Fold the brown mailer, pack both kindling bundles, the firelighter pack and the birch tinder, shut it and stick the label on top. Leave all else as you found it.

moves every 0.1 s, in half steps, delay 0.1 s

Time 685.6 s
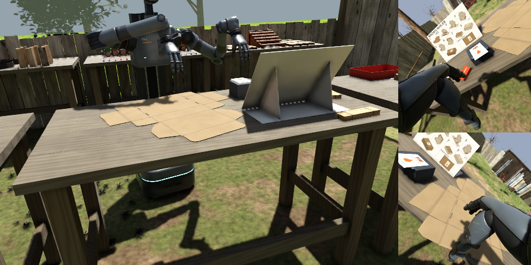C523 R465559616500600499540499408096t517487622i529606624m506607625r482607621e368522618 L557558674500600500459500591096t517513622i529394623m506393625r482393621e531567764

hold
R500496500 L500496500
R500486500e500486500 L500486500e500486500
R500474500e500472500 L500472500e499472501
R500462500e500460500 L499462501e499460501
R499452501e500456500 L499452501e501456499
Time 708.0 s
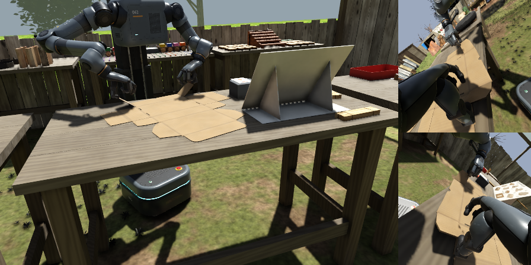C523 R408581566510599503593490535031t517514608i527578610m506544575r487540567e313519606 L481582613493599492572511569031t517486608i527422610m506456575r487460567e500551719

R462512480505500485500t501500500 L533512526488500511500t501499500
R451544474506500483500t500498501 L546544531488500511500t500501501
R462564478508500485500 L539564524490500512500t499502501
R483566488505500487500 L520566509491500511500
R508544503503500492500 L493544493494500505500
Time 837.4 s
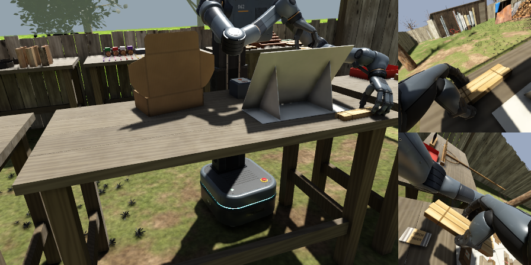C523 R625538593500600500597500477043t517515624i526575625m506575625r485574621e532524547 L668592515465593488488509599066t517493624i527412625m506409625r483409621e655544629

Lt500497500i500504500m500503500r500502500
Lt500490500i499510500m500508500r501508500
Lt500487500i499511500m500512500r501511500
Lt500488500i499512500m500512500r501512500
Lt500490500i499512500m500512500r501512500
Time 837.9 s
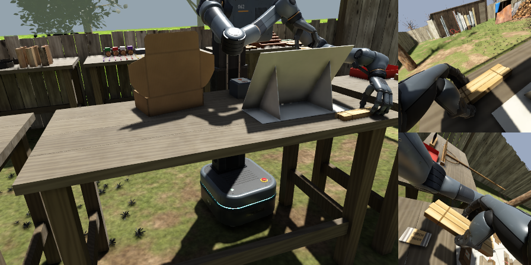C523 R625538593500600500597500477043t517515624i526575625m506575625r485574621e532524547 L668592515465593488488509599055t517488623i527418625m506416625r484416621e655544629

Lt500498500i500502500m500499500r500505500
Lt501489499i500506499m500498500
Lt502479497i499510498m500501499
Lt502478496i499513498
Lt502477495i499518497m500508498r500501500
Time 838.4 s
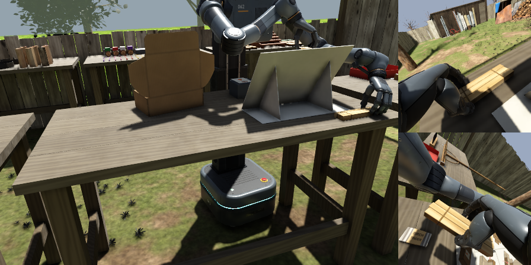C523 R625538593500600500597500477043t517515624i526575625m506575625r485574621e532524547 L668592515465593488488509599046t516483624i527420625m506422625r485425621e655544629

L500500500i498519497r500504500
Lt503478495
hold
Lr500504499
hold
L500502500
Rt501525495 L501502501
hold
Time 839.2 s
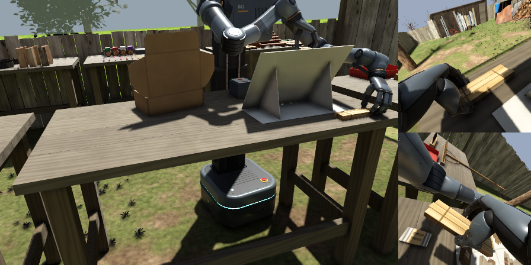C523 R625538593500600500597500477043t517515624i526575625m506575625r485574621e532524547 L668592514465593487488509599044t516483624i526421625m506424624r485428621e655544629

hold
hold
L504492502
L510480505
L522464506
L534454510t503477495i499512498
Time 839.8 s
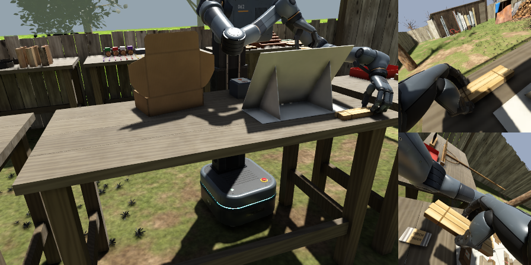C523 R625538592500600500597500477043t516515624i526574625m506575625r485574621e532524547 L669590515465593488488509599042t517482623i526425625m506423624r485427621e656544629

L542446513
L548444518
L557434531500498500500t500478495m500515497r500505499
L559426546499498499500t498482495i500505499m500515497
L549426567499496499500t497490498i500501500m500513498r500505499
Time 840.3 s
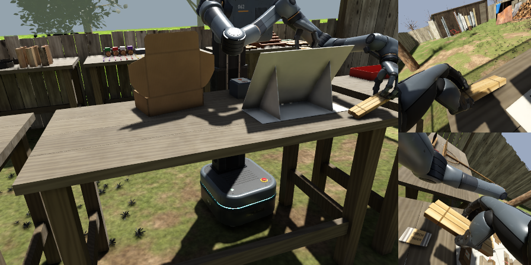C523 R625538592500600500597500477043t516515624i526574625m506575625r485574621e532524547 L681575520465593487487509599029t520475623i525437623m506422625r485425622e662539632

L536432585499494499500t496491498i500499500m500509498r500506499
L522440600499492499500t496493499i500497501m500502500r500503499
R499498501 L511446605499492499500t497495499i500497501m500498501
L507448606497492500500t499496499i500496501r500502499
L505448605497492500500t500499500i500496501r500502499
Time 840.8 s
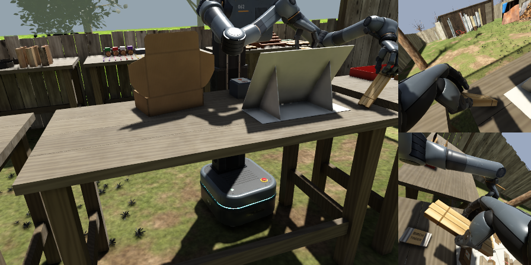C523 R625538593500600500597500477043t516515624i526574625m506575625r485574621e532524547 L691558543468593483482511598023t518473623i525436623m506431624r485422621e668537654

L507450603497492500500t500501500i500496501m500499500r500501500
L507452598499492499500t499502500m500498500
L506460582499492499500t499499500i500501500m500502500
L504468565t499499500i500501500m500502500
L503484535499498501500t500501500i500498500m500501500r501508500
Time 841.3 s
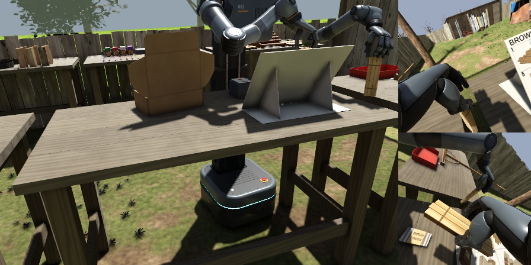C523 R625538593500600500597500477043t516515624i526574625m506575625r485574621e532524547 L693544569472593478474515595028t517475623i525432624m506429624r485422621e663536678

hold
L500502500
hold
hold
hold
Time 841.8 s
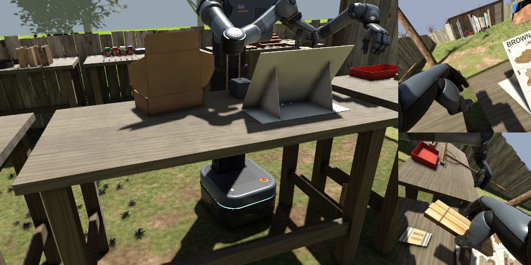C523 R625538592500600500597500477043t516515624i526574625m506575625r485574621e532524547 L693542573471593477473515595030t517476623i526430624m506430624r485430621e662536681

hold
hold
hold
hold
hold
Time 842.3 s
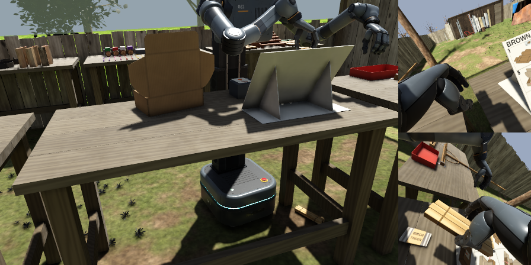C523 R625538593500600500597500477043t516515624i526574625m506575625r485574621e532524547 L693542574471593477473515595030t517476623i526430624m506430624r485430621e662536681

hold
hold
R500498500 L500498500
R500488500t503525495i499486497m500492498r500497499e500488500 L500488500e500488500
R500470500e500472500 L500470500e500472500
R499458501e500460500 L499458501e500460500
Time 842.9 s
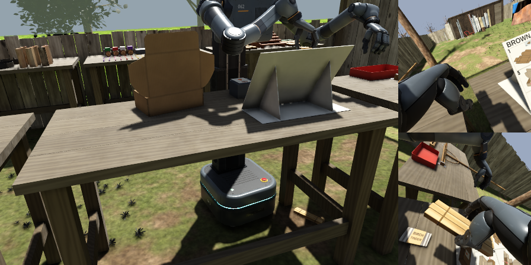C523 R625537593500600500597500477043t516515624i526574625m506575625r485574621e532523547 L693541574471593477473515595030t517476623i526430624m506430624r485430621e662535681

R499456501e500458500 L499456501e499458501
R499464499e497462500 L499464501e499462501
R499480499e497476500 L500480500e499476501
hold
hold
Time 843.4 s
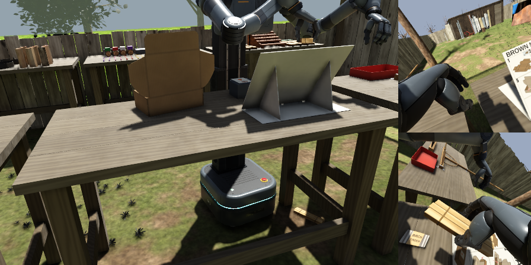C523 R625528593500600500597500477043t517515624i526575625m506575625r485574621e532513547 L693532574471593477473515595030t517476623i526430624m506430624r485430621e662525681

hold
hold
hold
B498500500
R500498500 B492500500
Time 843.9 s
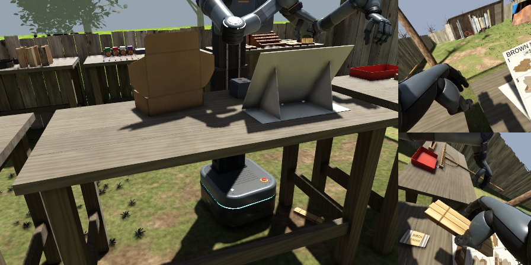C523 R625528593500600500597500477043t517515624i526575625m506575625r485574621e532513547 L693532574471593477473515595030t517476623i526430624m506430624r485430621e662525681

B483500500
B474500500
B466500500
B459500500
B452500500
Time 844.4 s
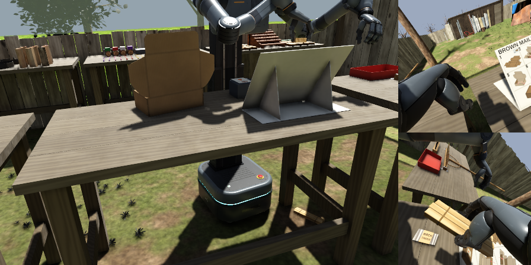C523 R620528604500600500597500477043t517515624i526575625m506575625r485574621e528513557 L688532586471593477473515595030t517476623i526430624m506430624r485430621e658525691

B446500501
B442500501
B437500501
B434500501
B432500501
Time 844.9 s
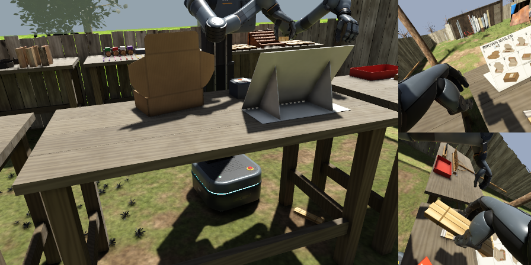C523 R608528633500600500597500478043t517515624i526575625m506575625r485574621e517513585 L676532615471593477473515595030t517476623i526430624m506430624r485430621e646525719

B430500501
B429500501
L499498501 B431500501
B432500501
B436500501
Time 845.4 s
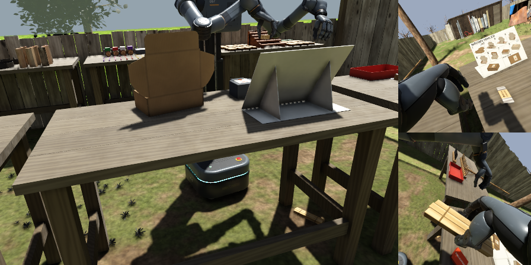C523 R593528669500600500598500478043t517515624i526575625m506575625r485574621e502513620 L661532651471593477472515595030t517476623i526430624m506430624r485430621e631525754

B440500501
B444500501
B450500501
B456500500
B464500500
